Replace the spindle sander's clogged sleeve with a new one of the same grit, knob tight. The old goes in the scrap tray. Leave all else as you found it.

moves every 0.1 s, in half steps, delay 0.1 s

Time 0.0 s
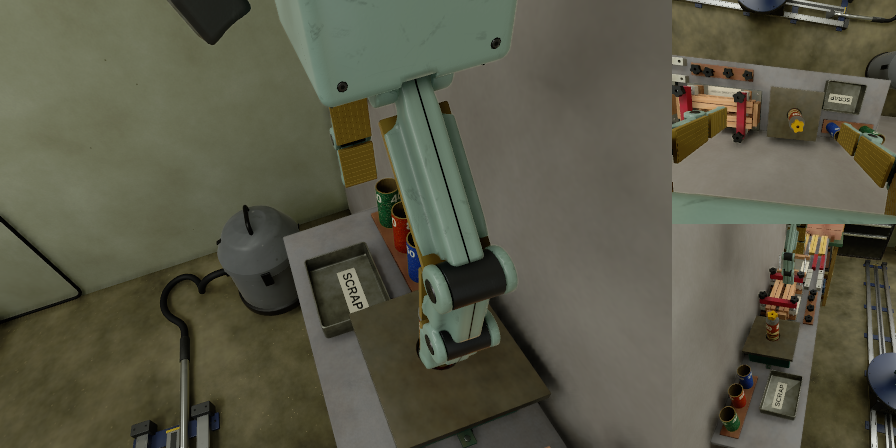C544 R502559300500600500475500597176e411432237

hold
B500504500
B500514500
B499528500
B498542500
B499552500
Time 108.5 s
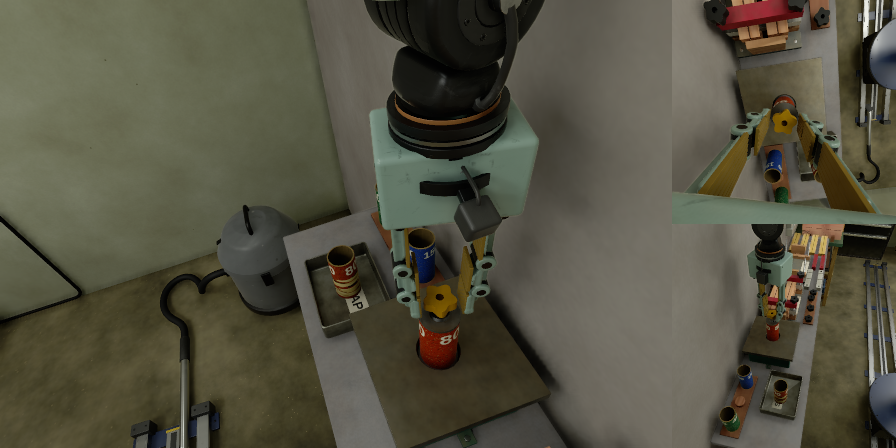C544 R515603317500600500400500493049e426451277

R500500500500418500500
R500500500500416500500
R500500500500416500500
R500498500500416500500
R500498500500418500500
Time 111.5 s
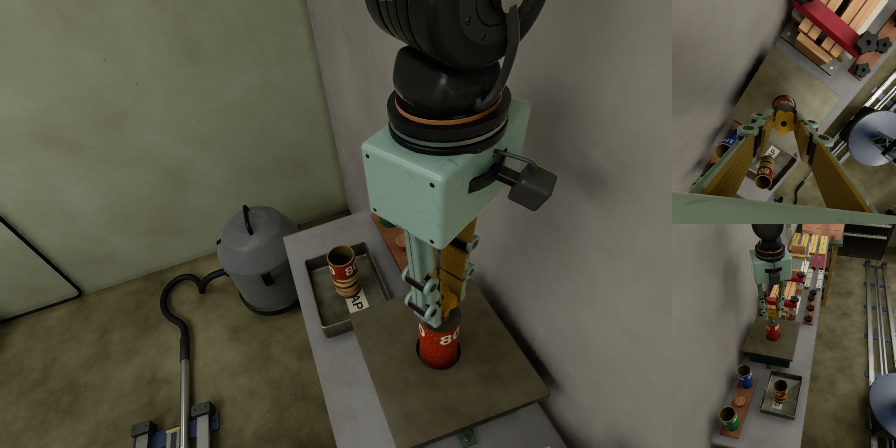C544 R515603317500600500422500437036e426451277

R501500503500584500500
R501500503500584500500
R502500501500584500500
R502500501500584500500
R502500501500584500500
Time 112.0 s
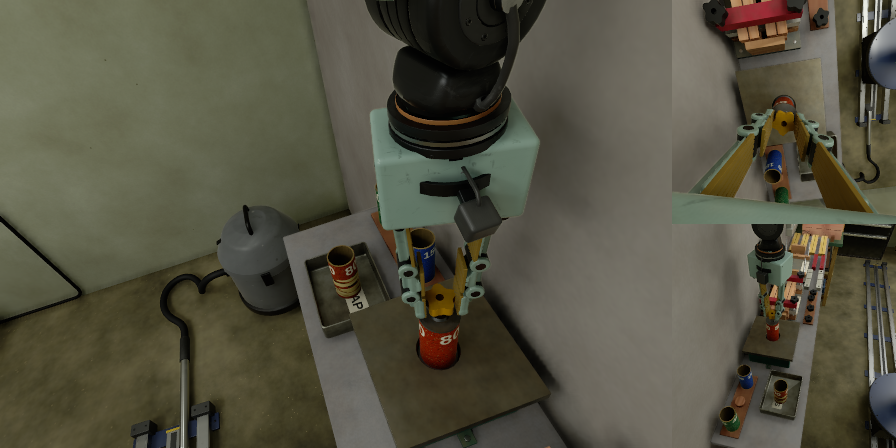C544 R514603317500600500400500509037e426451277

R501500503500582500500
R502500501500584500500
R504500502500584500500
R504500502500584500500
R504500502500584500500
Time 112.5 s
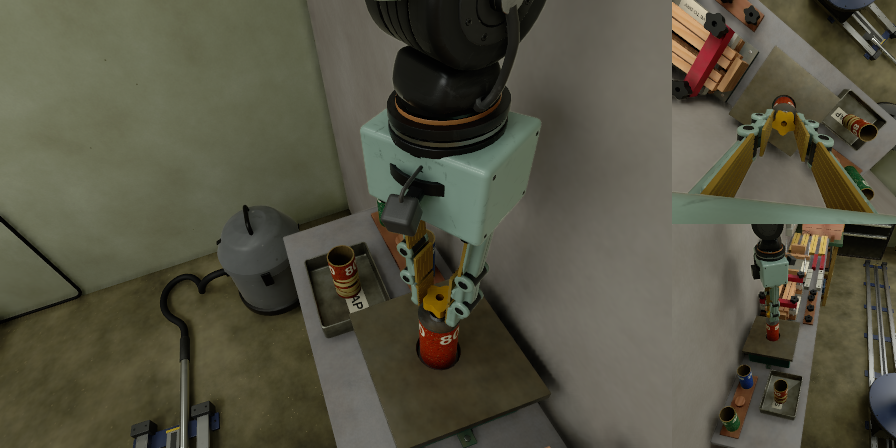C544 R514603317500600500434500575037e426451277

R504500502501584498500
R504500502501584498500
R504500502500584500500
R504500502500584500500
R504500500501582498500
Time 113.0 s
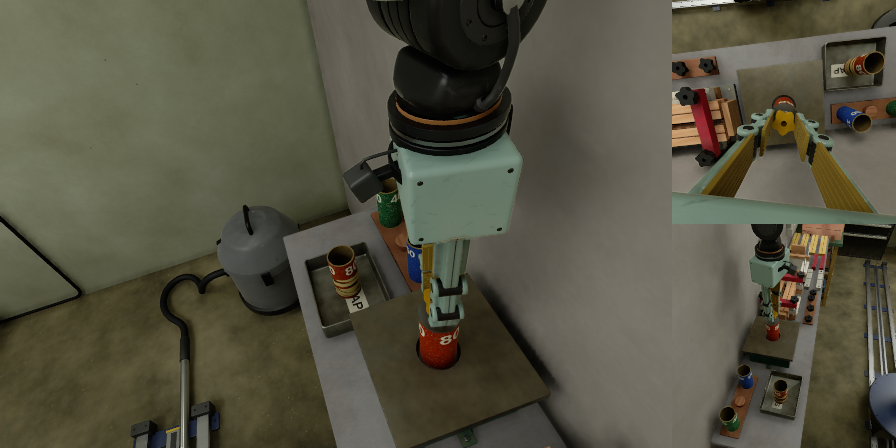C544 R514603317499600500505500600037e426451277

R503500499501582498500
R503500499500584500500
R503500499500584500500
R503500499498584499500
R503500499498584499500
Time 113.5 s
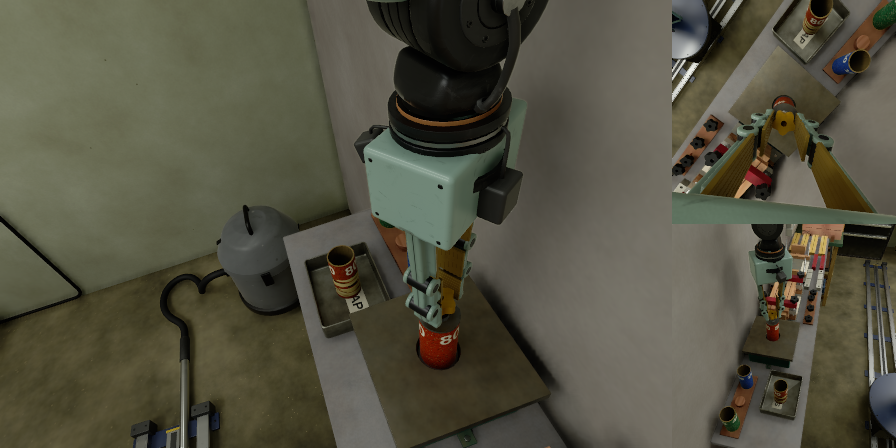C544 R514603317499600500572500569037e426451277

R503500499500584500500
R503500499500584500500
R503500499498582499500
R503500499498582499500
R503500499500584500500
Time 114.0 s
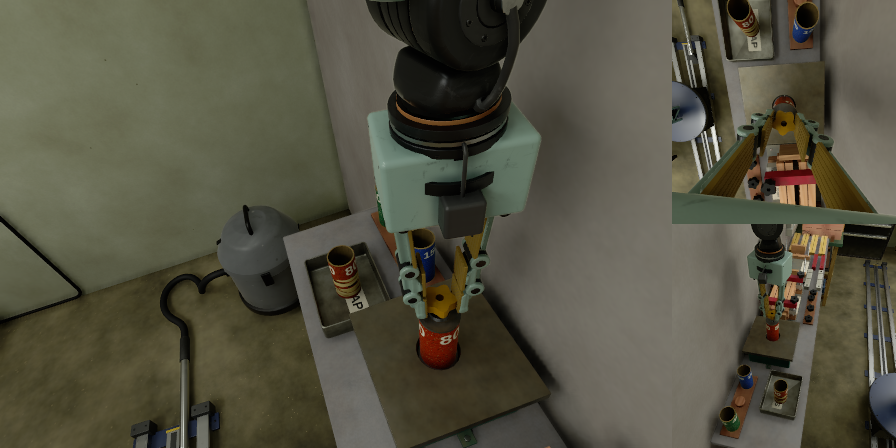C544 R515603317500600500600500500037e426451277

R501500498500584500500
R501500498500584500500
R501500498500582500500
R501500498500574500500
R500500500500562500500
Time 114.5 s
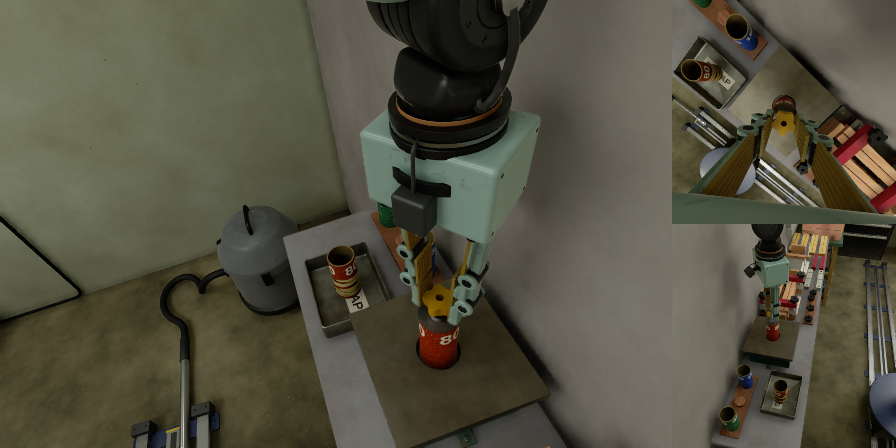C544 R515603317500600500573500431036e426451277

R500500500500538500500
R500500500500516500500
hold
hold
R500500500500498500512
hold
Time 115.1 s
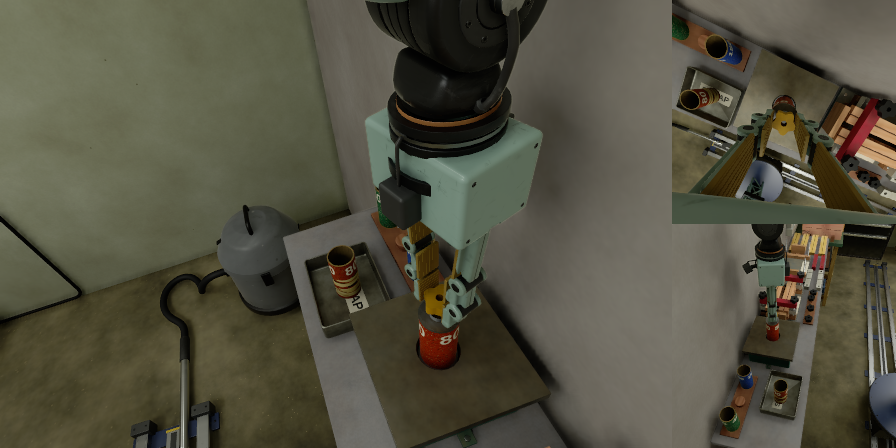C544 R515603317500600500554500416036e426451277

hold
hold
hold
R500500500500482500500
R500500500500460500500
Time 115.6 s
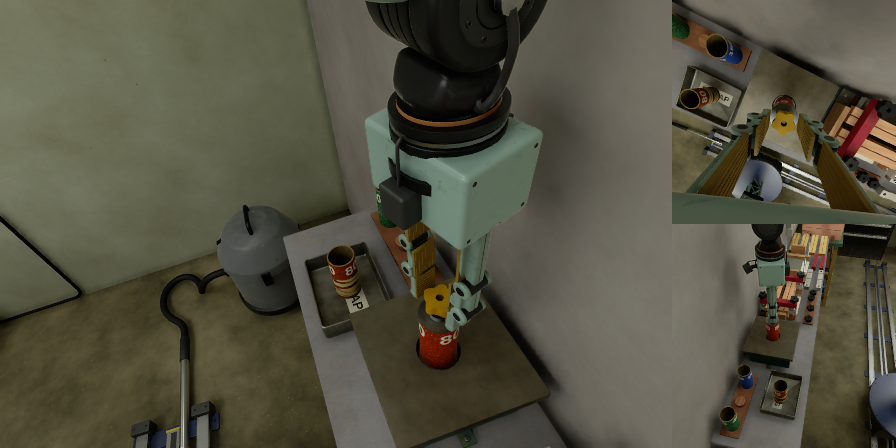C544 R515603317500600500555500416049e426451277

R500500500500438500500
R500500500500424500500
R500500500500418500500
R500500500500418500500
R500500500500416500500
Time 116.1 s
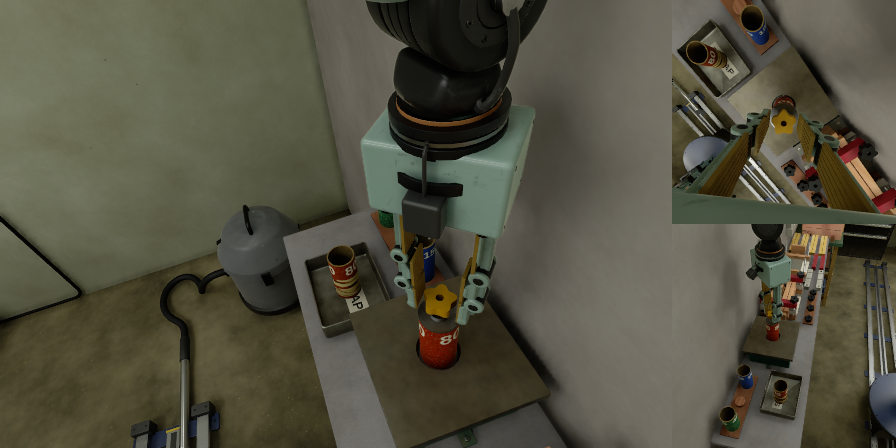C544 R515603317500600500591500458049e426451277

R500500500500416500500
R500500500500416500500
R500500500500416500500
R500500500500416500500
R500500500500416500500
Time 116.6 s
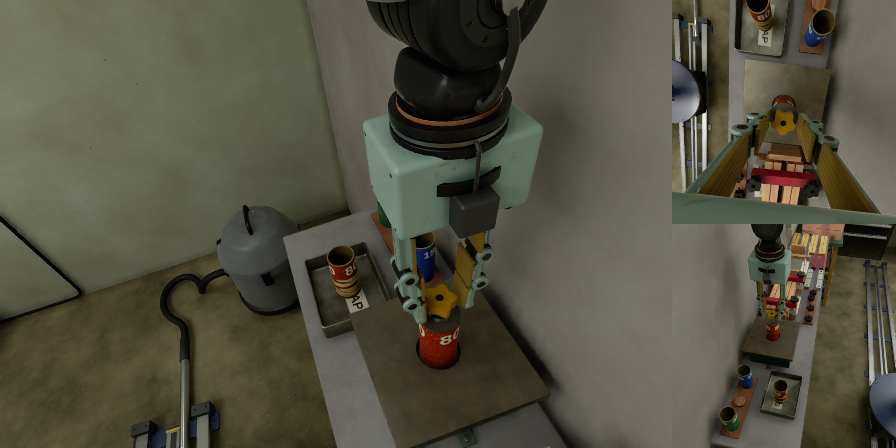C544 R515603317500600500594500533049e426451277

R500500500500418500500
R500500500500418500500
R500500500500416500500
R500500500500416500500
R500500500500416500500
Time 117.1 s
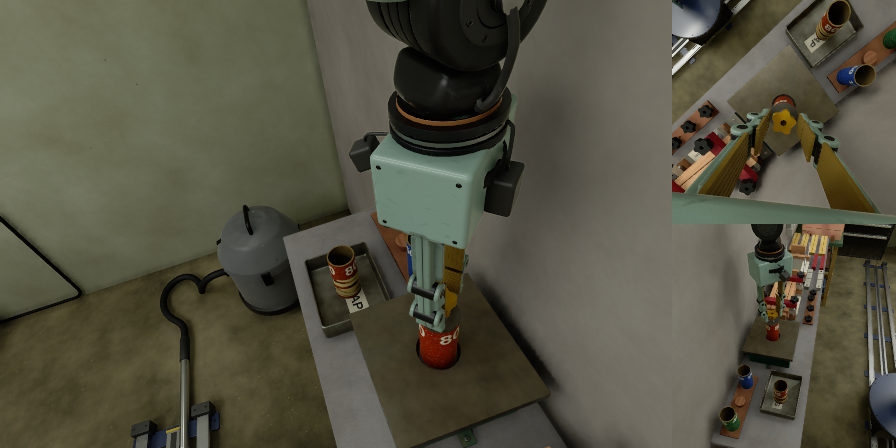C544 R515603317500600500545500589049e426451277

R500500500500418500500
R500500500500416500500
R500500500500416500500
R500500500500416500500
R500500500500418500500
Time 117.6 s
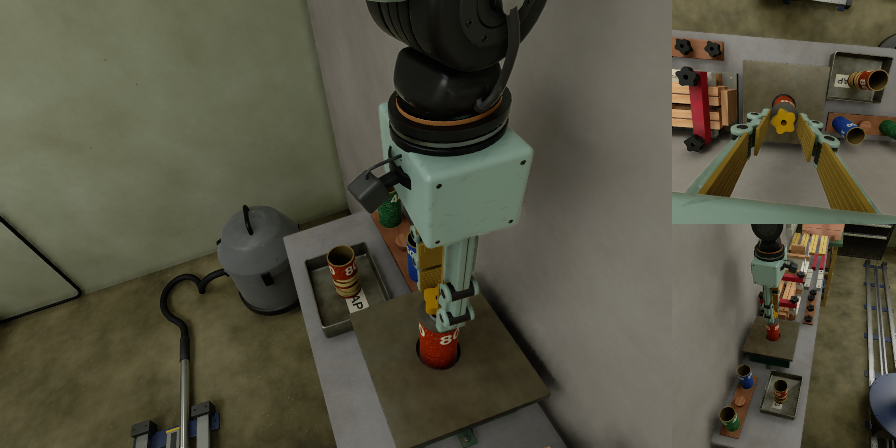C544 R515603317500600500471500596049e426451277

R501500498500418500500
R501500498500416500500
R500500500500416500500
R499500502500416500500
R500500500500416500500
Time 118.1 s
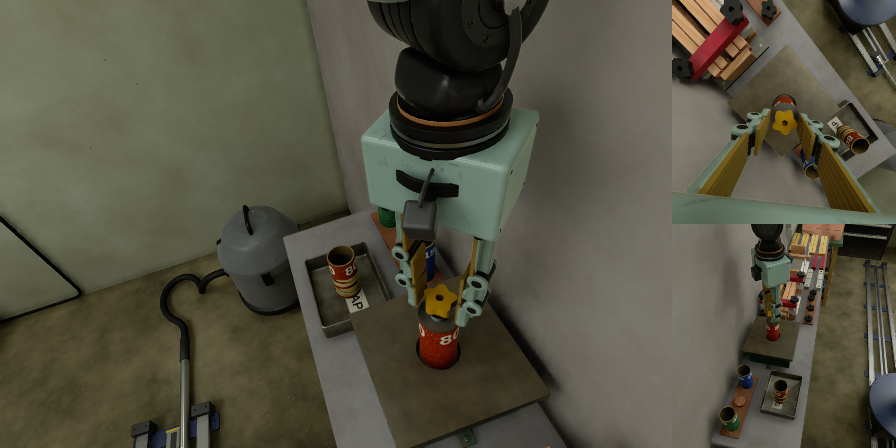C544 R515603317500600500413500549049e426451277

R500500500500416500500
R500500500500416500500
R500500500500418500500
R500500500500418500500
R500500500500416500500
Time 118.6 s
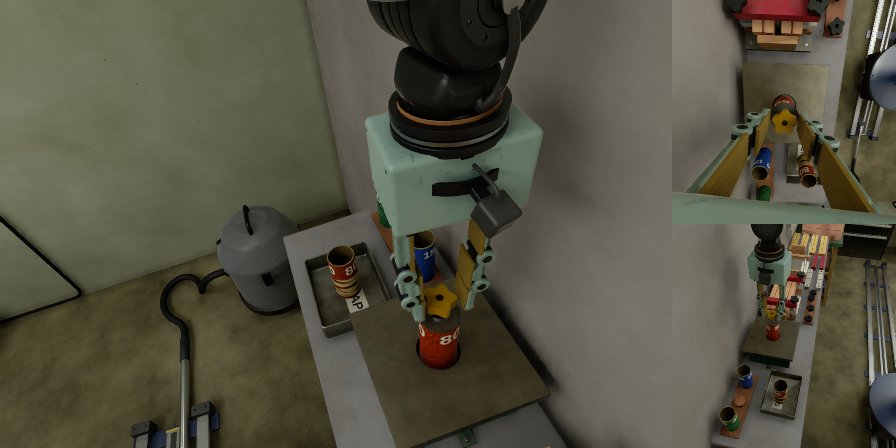C544 R515603317500600500403500475049e426451277

R500500500500416500500
R500500500500416500500
R500500500500416500500
R500500500500416500500
R500500500500418500500
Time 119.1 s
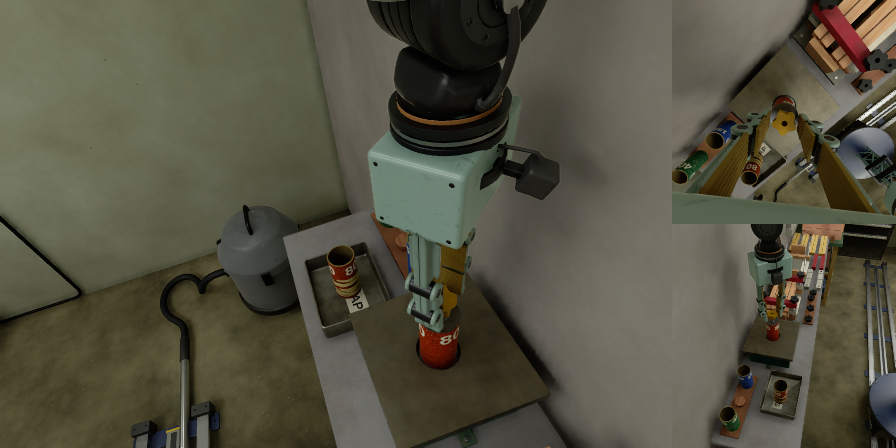C544 R515603317500600500448500415049e426451277

R500500500500418500500
R500500500500422500500
R500500500500432500500
R500500500500452500500
R500500500500478500500
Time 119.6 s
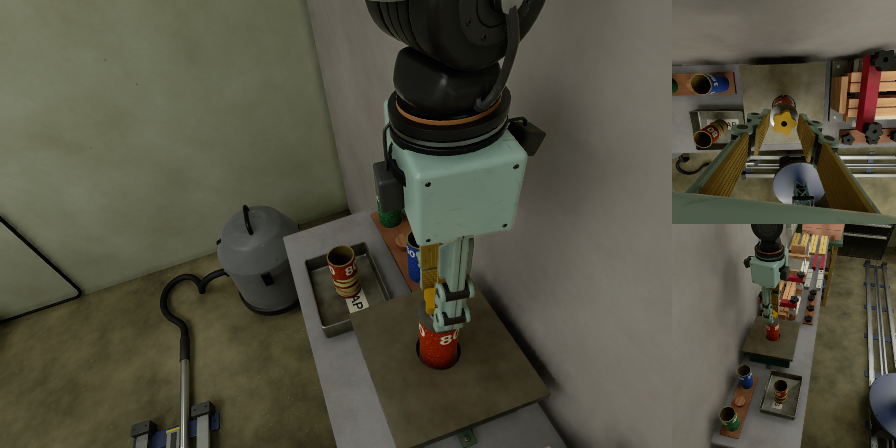C544 R515603317500600500517500401049e426451277

hold
R500500500500500500500
R500500500500500500483
hold
hold
hold
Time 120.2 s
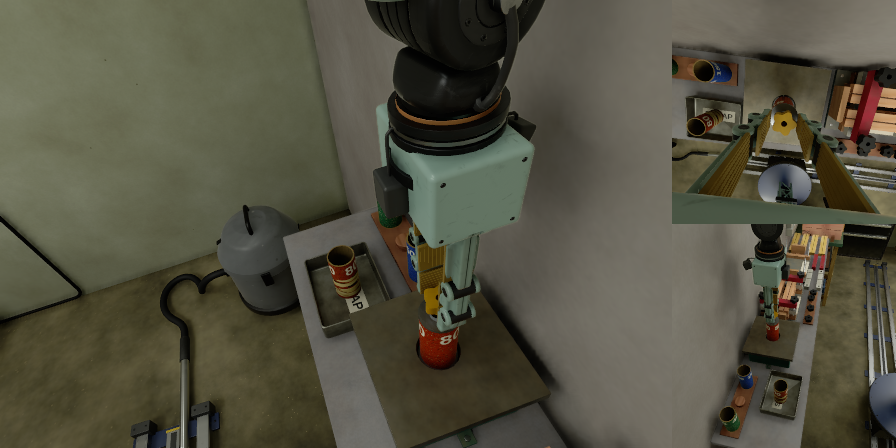C544 R515603317500600500527500404040e426451277

hold
hold
R500500500500510500500
R500500500500532500500
R500500500500554500500
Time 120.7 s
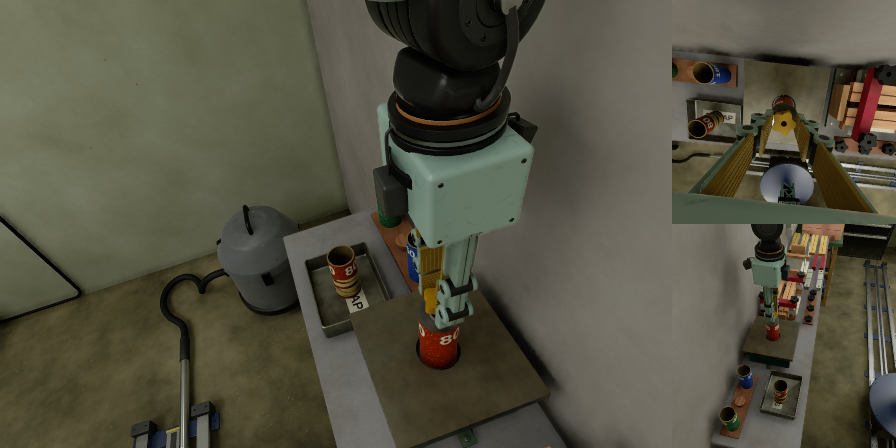C544 R515603317500600500521500402038e426451277

R500500500500570500500
R500500500500580500500
R500500500501584498500
R500500500501584498500
R500500500500582500500
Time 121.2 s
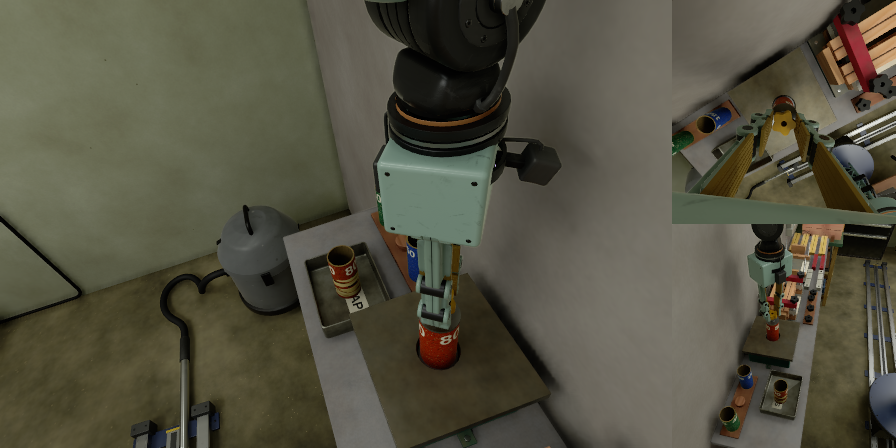C544 R515603317500600500455500411038e426451277

R500500500502582501500
R499500502502584501500
R501500503500584500500
R501500503500584500500
R501500503501584498500
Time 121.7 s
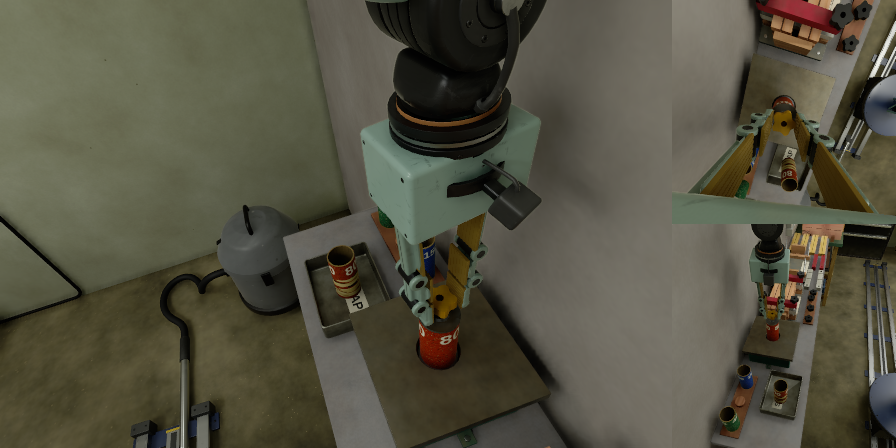C544 R515603317500600499406500466038e426451277

R502500501501584498500
R502500501500584500500
R502500501501584498500
R501500503501584498500
R503500504500584500500
